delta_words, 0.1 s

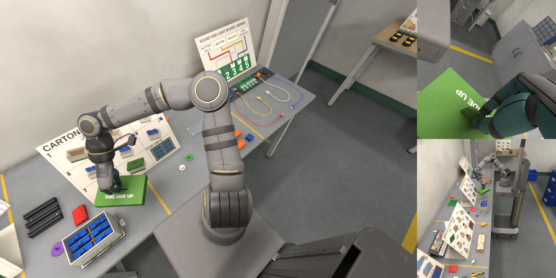R -283 554 200, 1 100 0, -1 0 -100, 0, tips 13 33 104, 14 45 106, 6 37 55. Base. Head -40 55. Camera 1551, 0 82 58, 100 0 0

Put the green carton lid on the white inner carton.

R left 52 down 16 near 59 ccw 17 tipleft 1t500507498i501493498m500500501 B500500500
